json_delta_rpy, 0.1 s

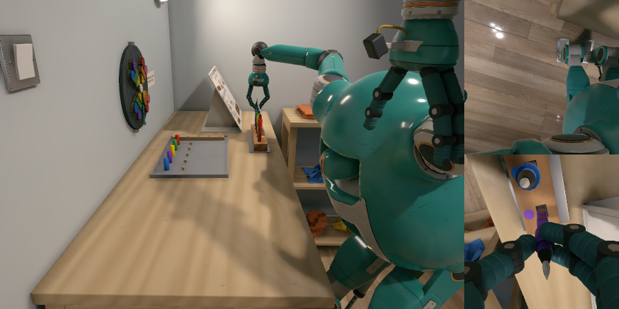R 111 -732 133, 1 -4 -100, 91 -42 2, 5, tips 0 -12 145, 12 7 145, -12 13 147. L 242 285 310, 0 0 -100, 0 -100 0, 126, tips 0 75 145, 12 -74 147, -12 -74 147. Base. Camera 580 645 441, -23 -91 -35, -97 25 0

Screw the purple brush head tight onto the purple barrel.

{"right": {"grip": 0.07, "thumb": {"thumb_x": 0.0, "thumb_y": -1.5, "thumb_z": 0.2}, "index": {"index_x": 0.0, "index_y": 1.2, "index_z": 0.3}, "middle": {"middle_x": 0.0, "middle_y": 1.3, "middle_z": 0.1}}}
